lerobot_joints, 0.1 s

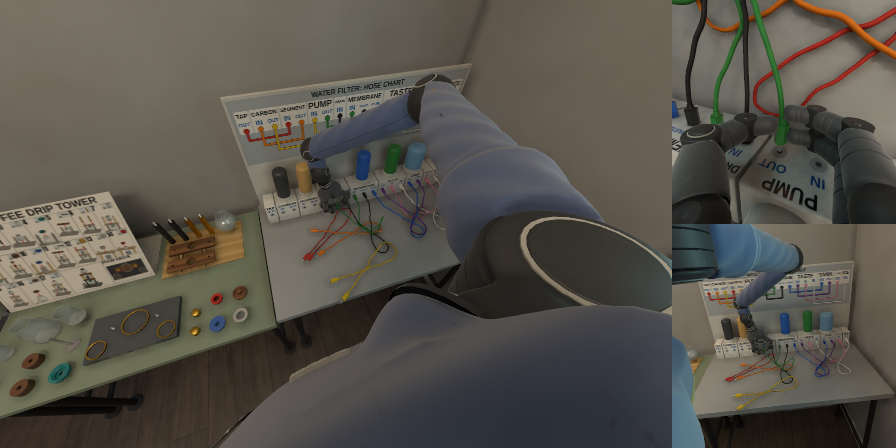R joints 83 44 -117 84 -72 -14 56, 751 -493 53, -6 -31 -95, 22 92 -31, 7, tips 0 -18 158, 15 8 161, -15 14 160. Torso joints 876. Base. Head -34 52. Camera 120 -51 904, 51 -35 -79, -57 -82 0
{"j1.pos": 82.5, "j2.pos": 44.5, "j3.pos": -116.8, "j4.pos": 84.0, "j5.pos": -72.0, "j6.pos": -13.8, "j7.pos": 55.7, "grip.pos": 5, "thumb_x.pos": 0.0, "thumb_y.pos": -18.3, "thumb_z.pos": 158.2, "index_x.pos": 15.2, "index_y.pos": 8.3, "index_z.pos": 161.3, "middle_x.pos": -15.2, "middle_y.pos": 14.3, "middle_z.pos": 160.0, "t1.pos": 875.5, "forward.pos": 0.0, "left.pos": 0.0, "turn_left.pos": 0.0, "pan.pos": -34.4, "tilt.pos": 51.6}

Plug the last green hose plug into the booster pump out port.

{"j1.pos": 82.7, "j2.pos": 44.2, "j3.pos": -117.0, "j4.pos": 83.3, "j5.pos": -71.8, "j6.pos": -13.5, "j7.pos": 55.2, "grip.pos": 0, "thumb_x.pos": 0.0, "thumb_y.pos": -8.2, "thumb_z.pos": 153.0, "index_x.pos": 15.2, "index_y.pos": -0.9, "index_z.pos": 155.3, "middle_x.pos": -15.2, "middle_y.pos": 5.0, "middle_z.pos": 155.5, "t1.pos": 875.5, "forward.pos": 0.0, "left.pos": 0.0, "turn_left.pos": 0.0, "pan.pos": -34.4, "tilt.pos": 51.6}
